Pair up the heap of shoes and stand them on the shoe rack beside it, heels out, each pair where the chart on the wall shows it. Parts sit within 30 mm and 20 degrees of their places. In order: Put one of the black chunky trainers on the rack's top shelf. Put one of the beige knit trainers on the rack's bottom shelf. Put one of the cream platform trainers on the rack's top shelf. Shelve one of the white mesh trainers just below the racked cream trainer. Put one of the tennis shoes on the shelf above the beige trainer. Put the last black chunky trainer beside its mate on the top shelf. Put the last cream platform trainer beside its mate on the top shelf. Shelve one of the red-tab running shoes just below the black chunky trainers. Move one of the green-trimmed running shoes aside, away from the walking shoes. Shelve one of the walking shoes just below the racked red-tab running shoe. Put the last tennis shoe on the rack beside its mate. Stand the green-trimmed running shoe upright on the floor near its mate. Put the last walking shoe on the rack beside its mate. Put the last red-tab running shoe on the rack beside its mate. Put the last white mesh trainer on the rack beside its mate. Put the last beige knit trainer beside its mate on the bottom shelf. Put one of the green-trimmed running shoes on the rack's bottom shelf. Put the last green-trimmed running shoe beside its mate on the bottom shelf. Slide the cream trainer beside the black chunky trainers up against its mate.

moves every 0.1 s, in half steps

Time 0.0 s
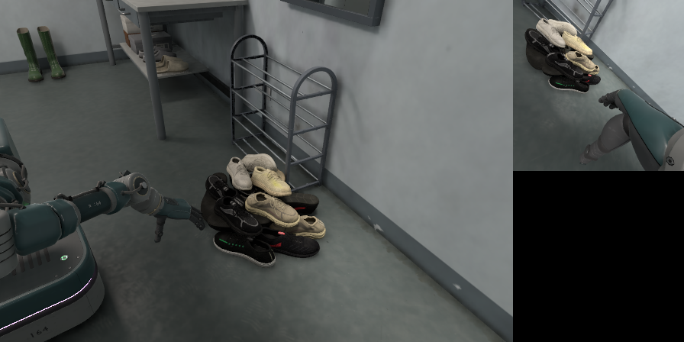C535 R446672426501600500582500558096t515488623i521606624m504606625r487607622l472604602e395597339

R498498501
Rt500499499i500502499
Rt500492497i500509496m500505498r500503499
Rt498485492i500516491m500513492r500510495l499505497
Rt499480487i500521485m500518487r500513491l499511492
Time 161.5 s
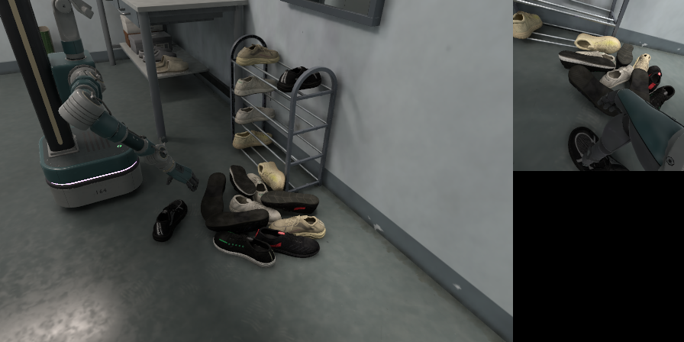C535 R424721548483593532598515510095t511488623i521598625m504598625r488599621l473596606e367613493

R515488496524498501500
R516490497526496500500
R520486499533496499500
R523482500540494501500
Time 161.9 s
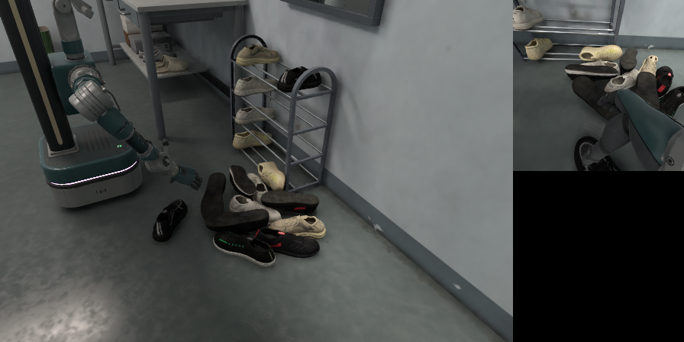C535 R428718548481584551598512516095t511488623i521598625m504598625r488599621l473596606e374608497

R524478498548492502500
R526474500555490504500
R527472501559490503500
R524472501559490503500
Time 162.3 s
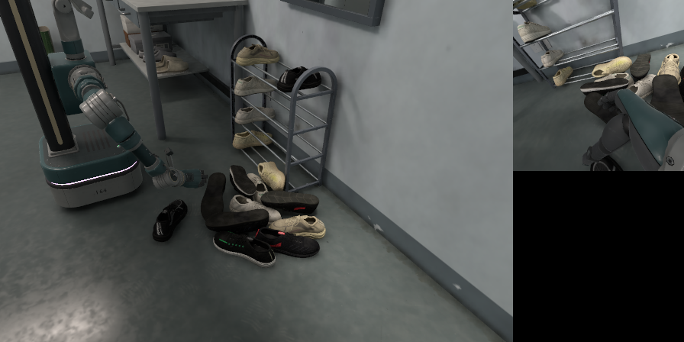C535 R434712549475558577596505527095t511488623i521598625m504598625r488599621l473596606e380615499

R517476502551492503500
R508486501528496500500
R503494503
hold
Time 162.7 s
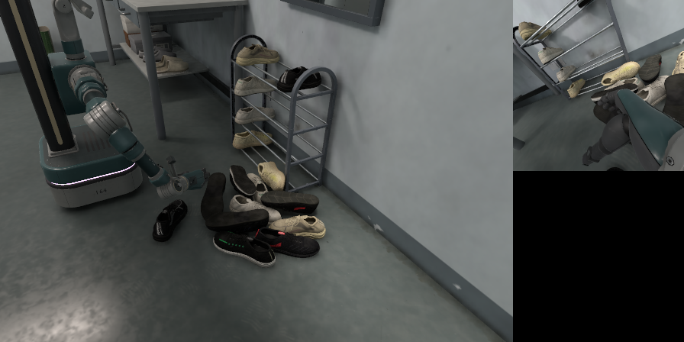C535 R435709550472543586595500531095t511488623i521598625m504598625r488599621l473597606e380624498

hold
R500498500
hold
hold
R501498502
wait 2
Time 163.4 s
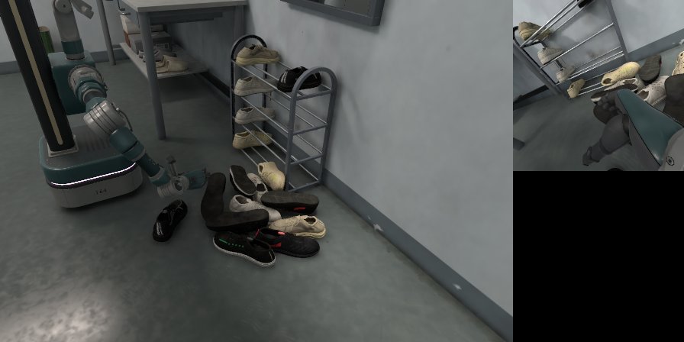C535 R436708550472543586595500531095t511488623i521598625m504598625r488599621l473597606e380624498

hold
B500500498
B502500489
B504500475
B506501459
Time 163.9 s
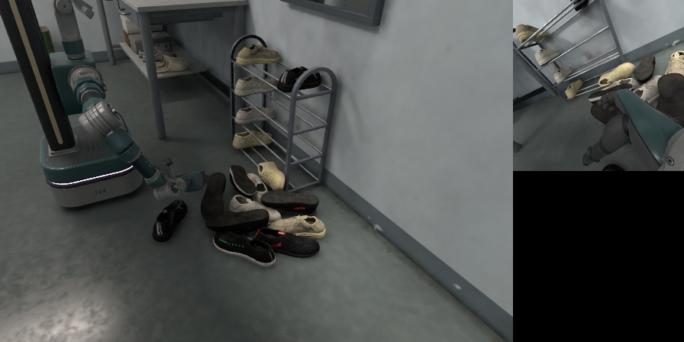C535 R434709544476543587596500526095t511488623i521598625m504598625r488599621l473597606e378624496

B508502447
B510503436
B511503429
B511502425
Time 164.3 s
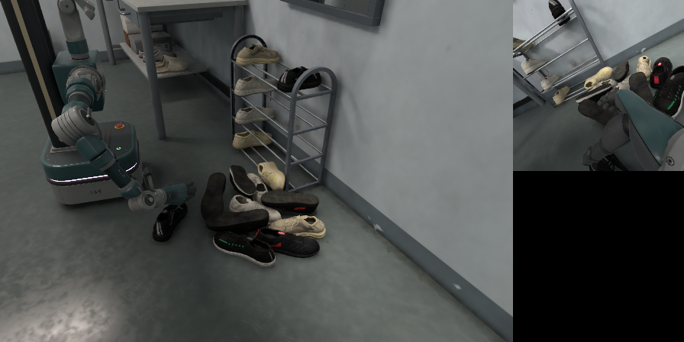C535 R426708527491543590599500510095t511488623i521598625m504598625r488599621l473597606e361624488

B511502425
B511502427
B511503432
B509502441
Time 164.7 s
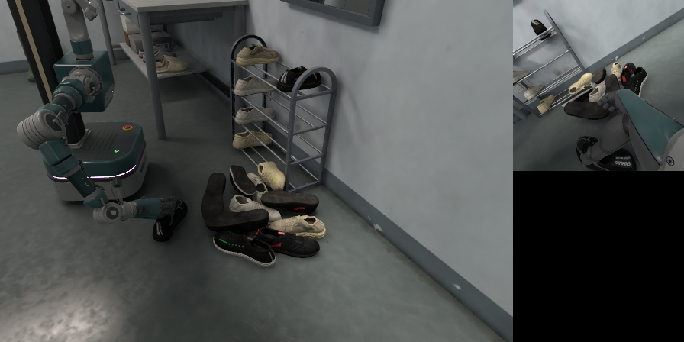C535 R409709503512543589599500486095t511488623i521598625m504598625r488599621l472598606e340624481

B507502453
B505501466
B503501481
hold
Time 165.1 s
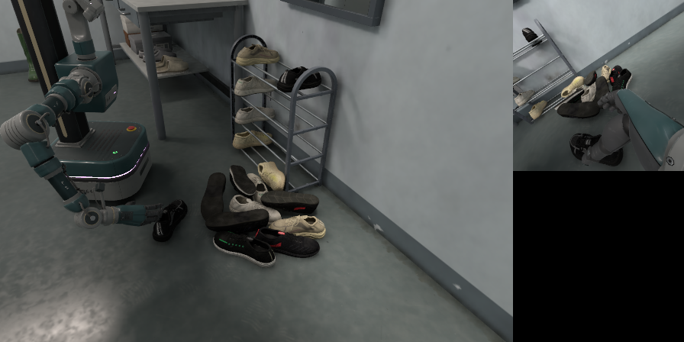C535 R402709496520543588598500478095t511488623i521598625m504598625r488599621l472598606e328624480

hold
hold
hold
hold
R499540496
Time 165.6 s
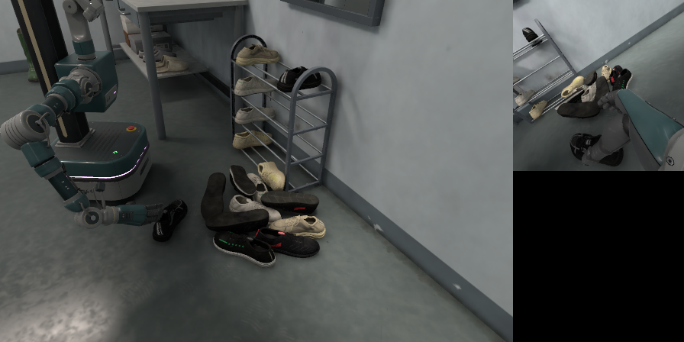C535 R402709496520543588598500478095t511488623i521598625m504598625r488599621l472598606e328624480

R498582488
R497606487
R500604490500498500500
R503600507
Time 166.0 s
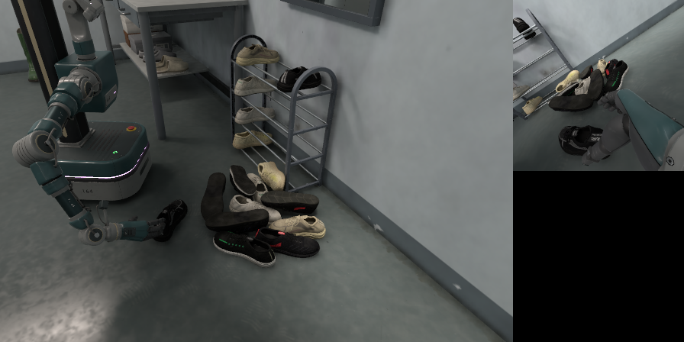C535 R402728493519543588598500479095t511488623i521598625m504598625r488599621l472598606e330645482

R506588523
R504552520
R502518509
hold
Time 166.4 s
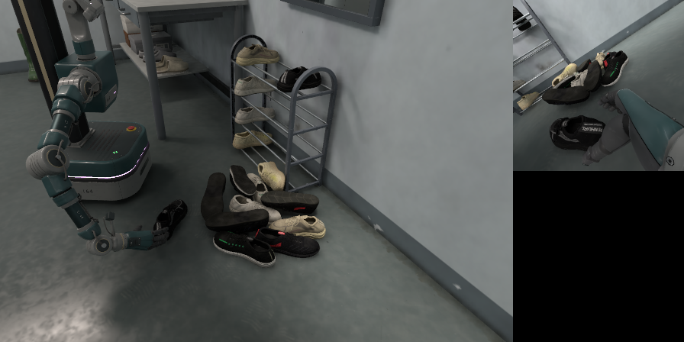C535 R403740496519543588598500479095t511488623i521598625m504598625r488599621l472598606e332657485

hold
hold
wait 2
R497498500
hold
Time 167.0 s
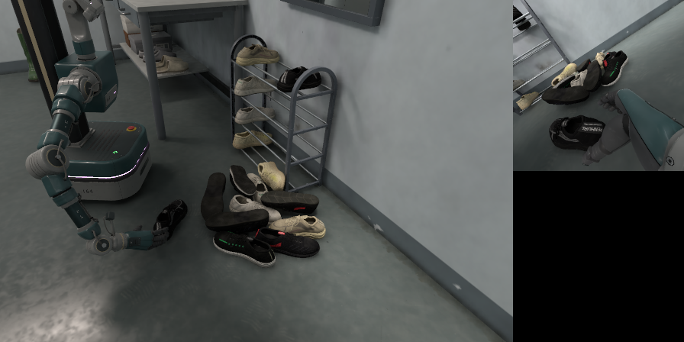C535 R402740496519543588598500479095t511488623i521598625m504598625r488599621l472598606e332657485

hold
hold
R508514522t505501501i500504500m500506500r500506500l499506497
R514530543499498498500
R515532550i500504500l500504498
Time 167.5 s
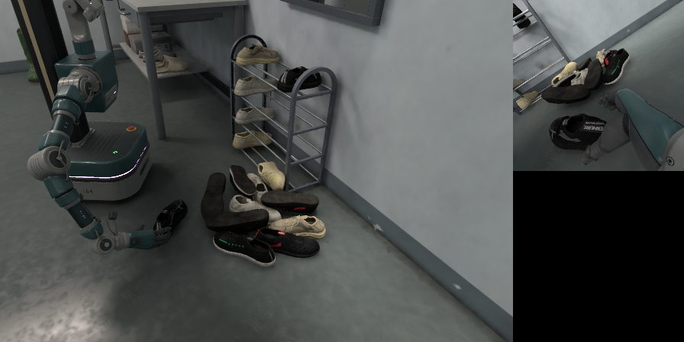C535 R403742499519543588598500479096t513489623i521602625m503602625r488603621l472601604e332659486

R510524538497498500500
R507516531
R506514526
R506512523
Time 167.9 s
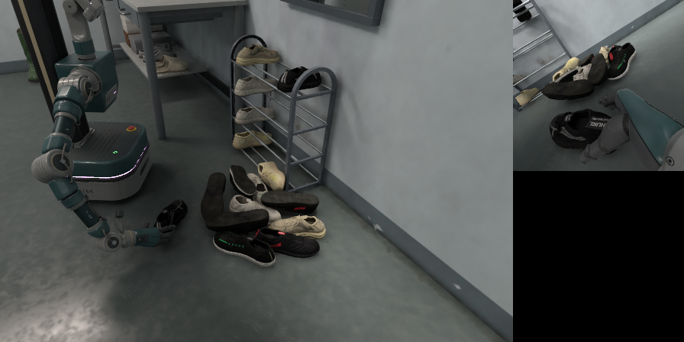C535 R406748507518544588598500480096t515489623i521602625m503604625r488605621l472603603e333663488

R505510522
R505510522
R505510522
R505510522
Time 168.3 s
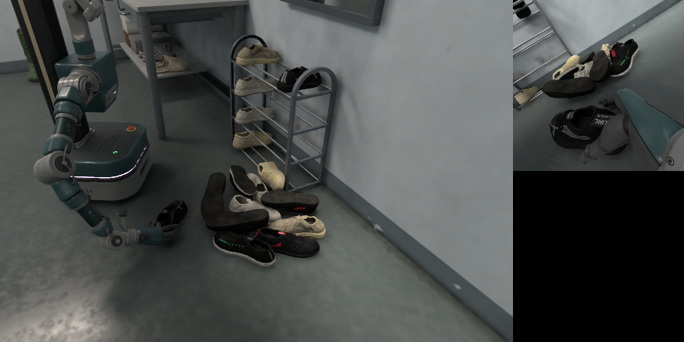C535 R407751512518544588598500480096t515489623i521602625m503604625r488605621l472603603e333665489

R504508520
hold
R501500504
hold
hold
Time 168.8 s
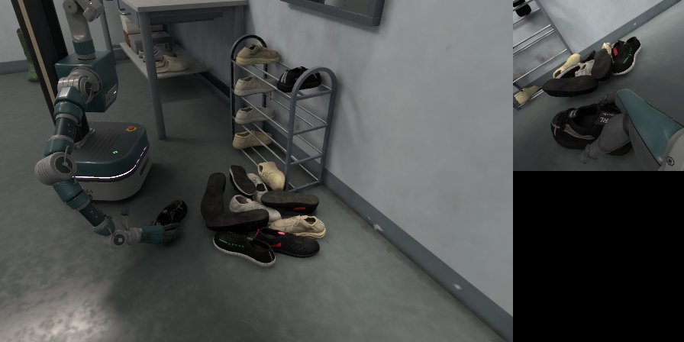C535 R407752515518544588598500480096t515489623i521602625m503604625r488605621l472603603e333666489

Rt501509501i500505498m501493500r500493500l500495503
Rt503519502i501497501m500481501r500483502l498489505
Rt504529502i501483504r498481502l496484507
Rt504527499m500485500r499481500l497486505
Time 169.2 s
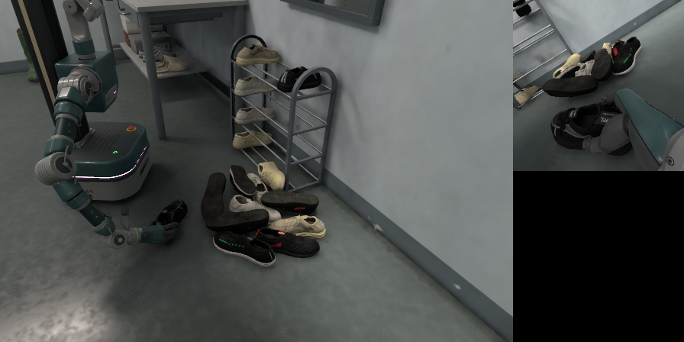C535 R407752515518544588598500480070t518507626i522596627m504588626r487589623l470592608e333666489

Rt503523498i500488502m500486500r500482499l499490502
Rt502533494i500494500m500485499r501482498l498496501
Rt498533494m500484498r501482497l497501500
Rt495533495i500497500m501483497r501482497l498504499
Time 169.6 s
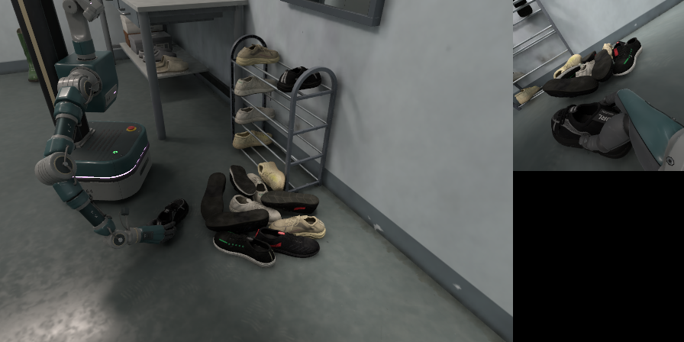C535 R408752515518544588598499481059t526510626i522584629m503584627r486583623l468584611e333666489

Rt493531495i499493500
Rt492531495i499490500r502483497l498501500
hold
hold
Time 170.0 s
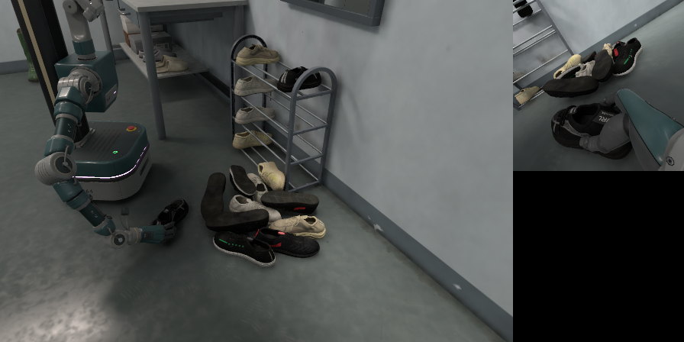C535 R408751515518544588598499481058t524508626i521581629m503583627r485582623l468586610e333666489

R497484500
R499464498
R502446499
R502442499
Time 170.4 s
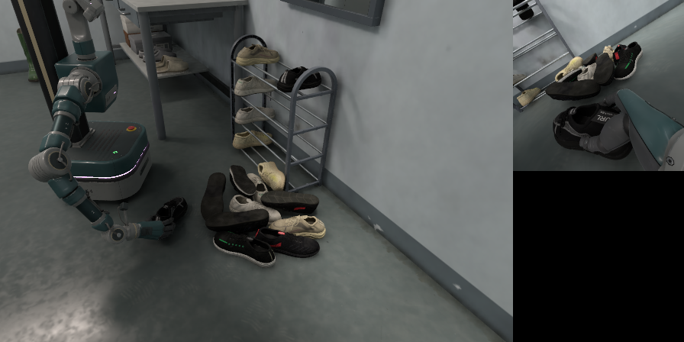C535 R408744515518545588598500480058t524508626i521580629m502582627r485581623l466586610e332660486

R499436498
R502438499
R502458499
R500484500
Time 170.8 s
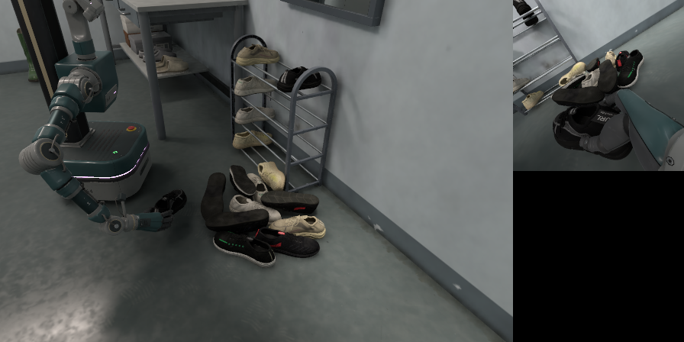C535 R408735514518545588598500480058t524508626i521580629m502582627r485581623l466586610e330650483

R498496501
hold
R501492502
R504464505
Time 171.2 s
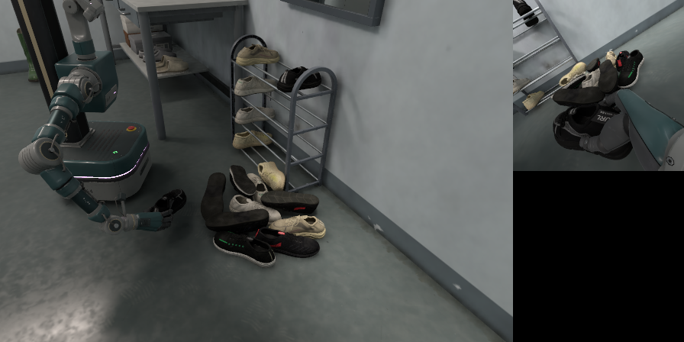C535 R408734515518544588598500480058t524508626i521580629m502582627r485581623l466586610e330649483

R508430509
R515406519
R521398529503502500500
R530390540504506502500
